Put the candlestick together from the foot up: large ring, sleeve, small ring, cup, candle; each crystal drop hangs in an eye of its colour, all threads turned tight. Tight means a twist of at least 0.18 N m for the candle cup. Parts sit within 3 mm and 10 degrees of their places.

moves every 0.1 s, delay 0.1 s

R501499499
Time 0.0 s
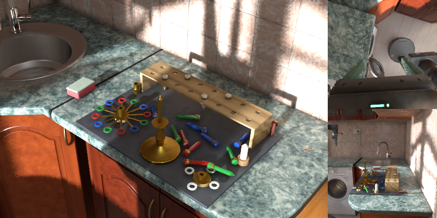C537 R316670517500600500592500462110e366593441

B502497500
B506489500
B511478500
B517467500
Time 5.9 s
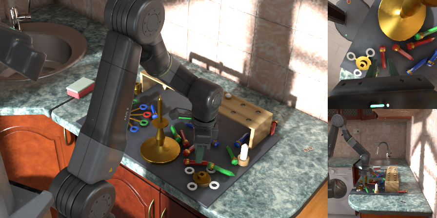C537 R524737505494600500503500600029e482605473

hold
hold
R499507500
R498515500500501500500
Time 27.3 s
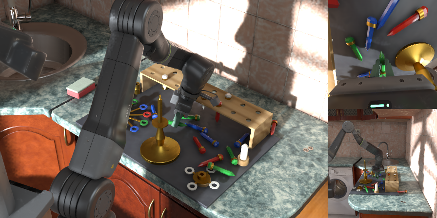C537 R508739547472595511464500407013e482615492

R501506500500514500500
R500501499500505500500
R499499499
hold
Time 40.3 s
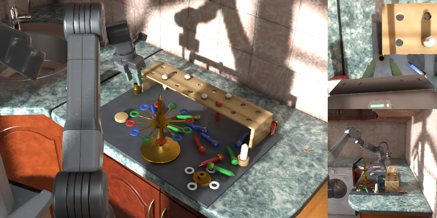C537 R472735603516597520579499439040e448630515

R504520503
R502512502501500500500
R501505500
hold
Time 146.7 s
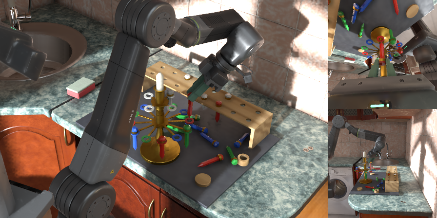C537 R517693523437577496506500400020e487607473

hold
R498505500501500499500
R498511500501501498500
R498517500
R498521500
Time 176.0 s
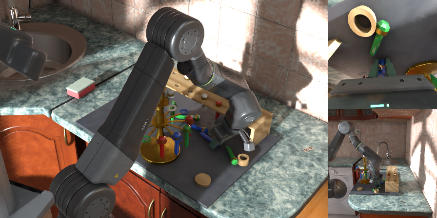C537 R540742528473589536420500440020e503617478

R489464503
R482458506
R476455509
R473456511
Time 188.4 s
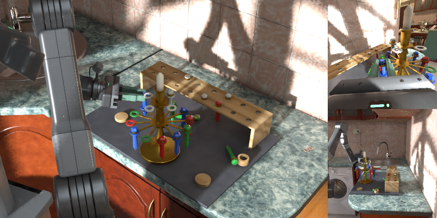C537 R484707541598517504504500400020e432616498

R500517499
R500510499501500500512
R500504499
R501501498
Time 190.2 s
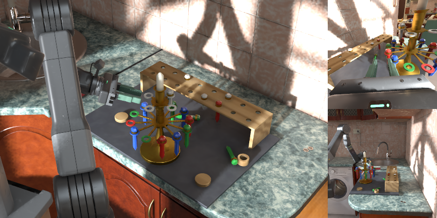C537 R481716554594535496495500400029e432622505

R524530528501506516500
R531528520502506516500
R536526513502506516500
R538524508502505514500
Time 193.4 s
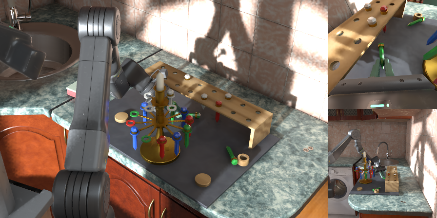C537 R512738565574566487482500402013e456630515

R461486487500499500500
R452493485500498500500
R450498484500495500500
R452500487500485500500
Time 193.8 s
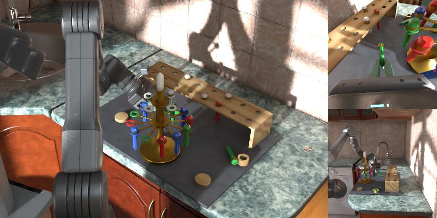C537 R490735558575566492490500401013e444624509

R456501490500474500500
R465503494500468500500
R473505497500467501500
R481510499500472501500
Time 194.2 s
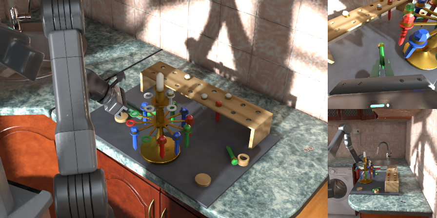C537 R476736556572566522530500405013e437617501

R487513498500480501500
R494510499500490501500
hold
hold
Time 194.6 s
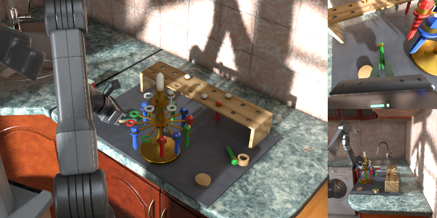C537 R473740556566567535547500412013e439617501

R501499499500500500500
hold
R501502499500500499500
R501506499
R501508499501501499500
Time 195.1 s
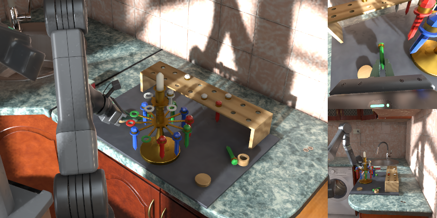C537 R473741556566566535547499412013e439619503

R501507499501501499511
R500504499
R500501499
hold
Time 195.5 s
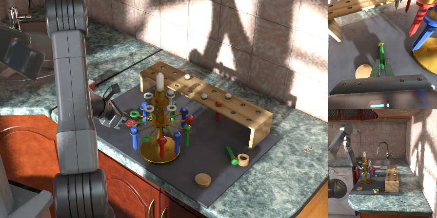C537 R473744556567565535546500411013e439620505

hold
hold
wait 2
R501488499
R501477499499500502514
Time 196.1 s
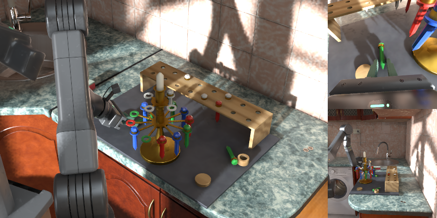C537 R473742556567565535546500411024e439619504

R503472499495500508500
R506472501492500515500
R507477503491500518500
R507483503491500519500
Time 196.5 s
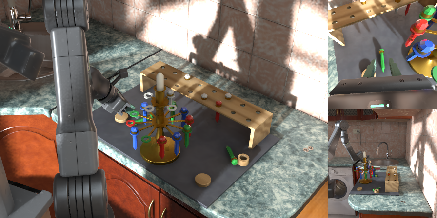C537 R475731557554580527546500411038e443609490

R508489503490500519500
R509493503490500519500
R510497504489500520500
R511500505488500521500
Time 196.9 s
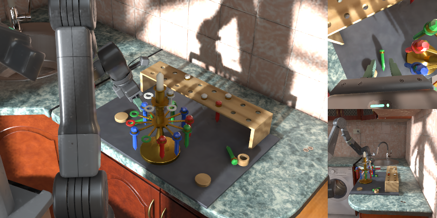C537 R479727559528595514546500411038e449607487

R513505507487499523500
R515508508487499525500
R517511508487500525500
R516512507488500524500
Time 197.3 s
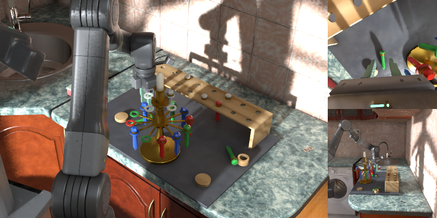C537 R486731563492600496547500412038e462615498

R509515504491499518500
R503517500495499510500
R499511498498500504500
hold
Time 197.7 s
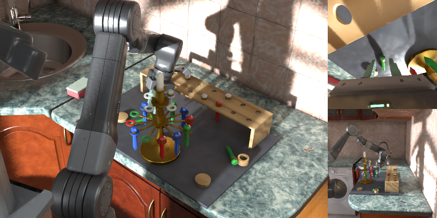C537 R488737564474596486547500412038e469624506

R500499499500500500500
hold
R499501499
R497507498
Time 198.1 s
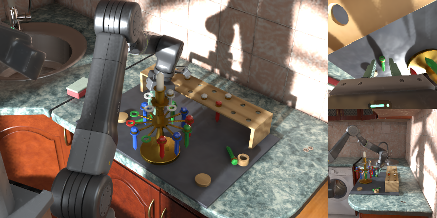C537 R488737564474596486547500412038e470624507

R495514497
R495516496
R495515496
R497509497
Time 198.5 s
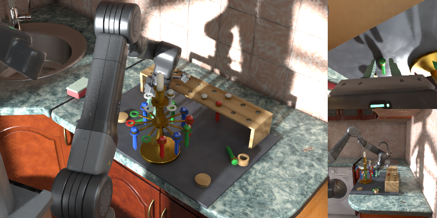C537 R486744563474596486547500412038e469626509

R499503499500500500462
R500500499
hold
hold
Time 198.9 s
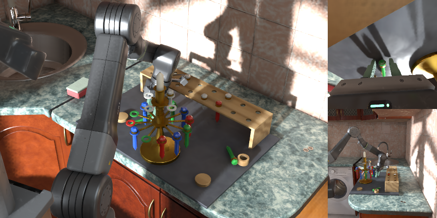C537 R486745563474596486547500412020e469627509

hold
hold
R499497499
R499487499
R499475498
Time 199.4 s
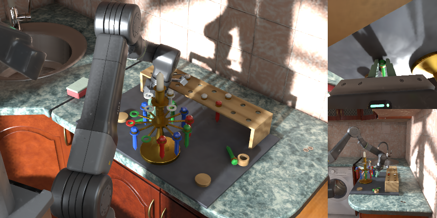C537 R486743563474596486547500412020e469625508

R499463496
R497456494
R496451492
R495450490
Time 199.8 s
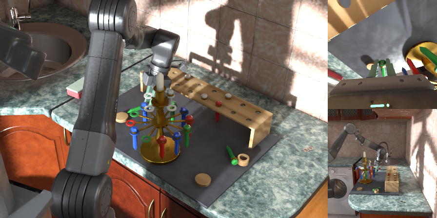C537 R485725561474596486547500412020e466616499

R494450488501501497500
R494453486504502492500
R494459483507503484500
R494466481510504477500
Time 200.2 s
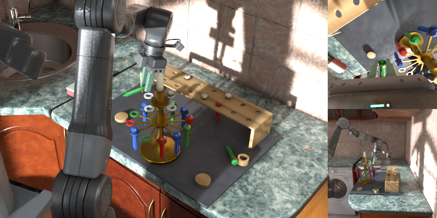C537 R482705555487599493545499411020e459604483

R495475482512505473500
R496482483513505472500
R497488483512505472500
R498490483511505472500
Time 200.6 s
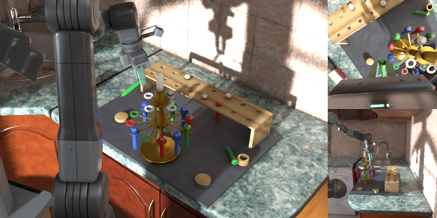C537 R480696548528596510537499407020e449596463

R498490483510504472500
R497489483510504472500
R496489483510505472500
R496489483510505472500
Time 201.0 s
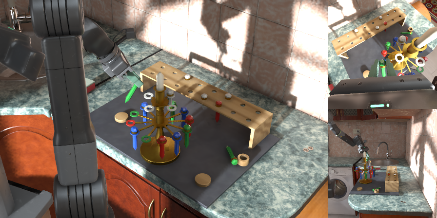C537 R479692540565573520530498405020e445594457

R496491483510505471500
R495494483509505472500
R496501487506504479500
R498507491504502486500
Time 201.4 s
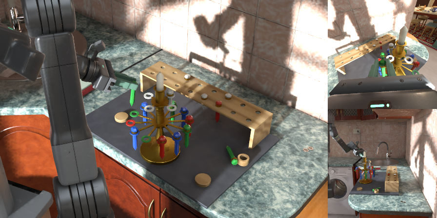C537 R476690534589540522524500403020e438597464

R500506495502501493500
hold
hold
R500500499
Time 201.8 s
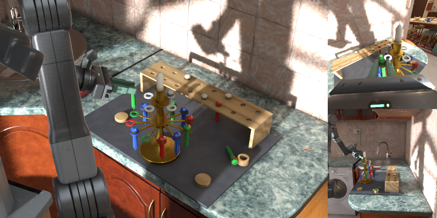C537 R476692532591534522523500403020e436598468

hold
R501502499
R502507499
R501514499499501500500
R501520499
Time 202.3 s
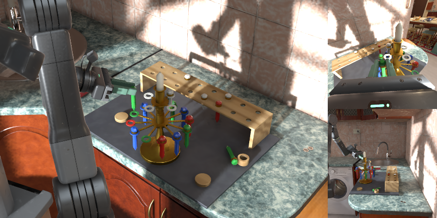C537 R476694532591534521523500403020e435600471

R501524499
R501525499500500501500
R500525499
R500524499
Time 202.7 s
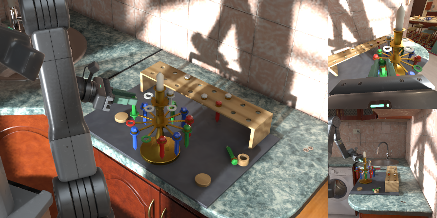C537 R476704532591535520522499402020e432605481

R500520499
R501514499
R501507499500500500512
hold
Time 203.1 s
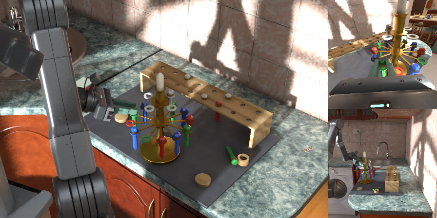C537 R476712532591535520522499402020e430608487

R500500499
hold
hold
hold
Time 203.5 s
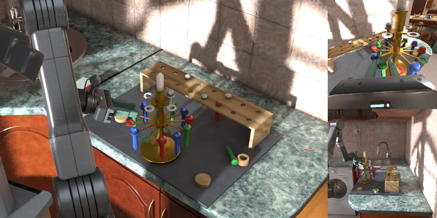C537 R476713532591535520522499403032e430608487

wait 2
R489495496
R481490496500501501497
R496487504499508507500
R520487515498515514500
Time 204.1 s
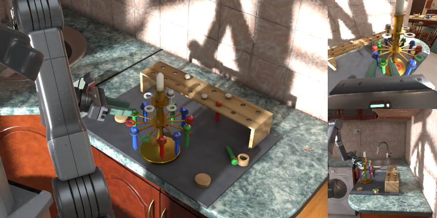C537 R472709532591539516518499402032e429606483

R536488521499519517500
R541489523500519517500
R541490524502518516500
R541491523504519516500
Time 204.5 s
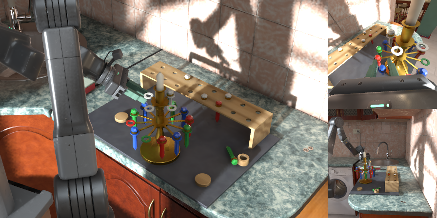C537 R489704543579561492489500401029e442605483

R543493520505520517500
R545496516508521518500
R546501508510523519500
R546506500511524519500
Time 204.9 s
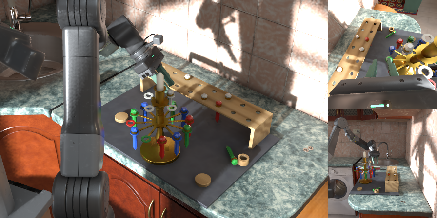C537 R508703550553582477457503410029e456607488

R544512491512525519500
R541518483513524518500
R537521476513523516500
R533523471513521514500
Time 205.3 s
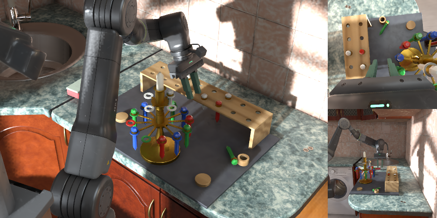C537 R526711543520596480427502432029e471609487

R530524468513520512500
R528524467514519510500
R527525467515518509500
R528525468515518507500
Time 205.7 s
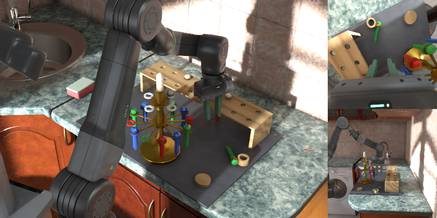C537 R539722530501600499410500456029e484609480

R528525469515519505500
R526525471514517504500
R518525481510512503500
R509523492506506501500
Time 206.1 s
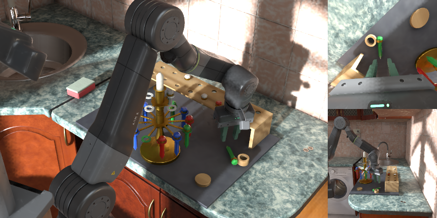C537 R550733518496598519402500479029e495611474

R502514498502502500500
hold
hold
hold
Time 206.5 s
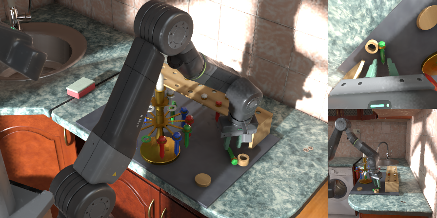C537 R551737518496598521402500481029e497612475

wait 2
R498499500
R498499501
R498499500
hold
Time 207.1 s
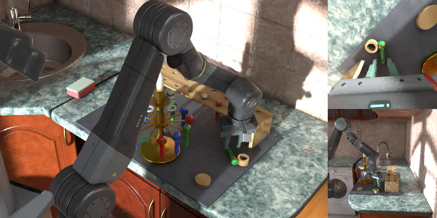C537 R551737518496598521402500481029e497612475

hold
hold
R498507501
R498515503
R498517503
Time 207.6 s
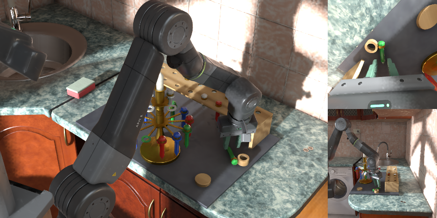C537 R551739519496598521402500481029e498614477

R497514502
R497508501
R498504500
R499501500
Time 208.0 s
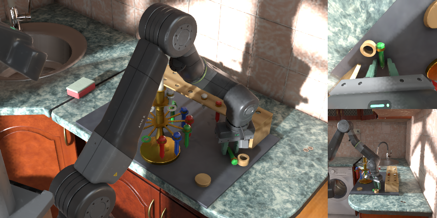C537 R550745520496598521402500481029e500616479

hold
R499499500500500500471
hold
hold
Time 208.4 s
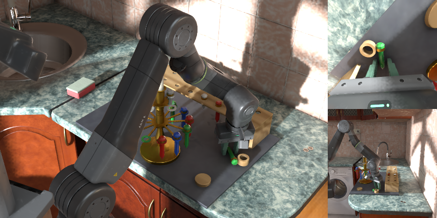C537 R550745520496598521402500481026e500616479

hold
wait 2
R498498499
R494493498
R489487497
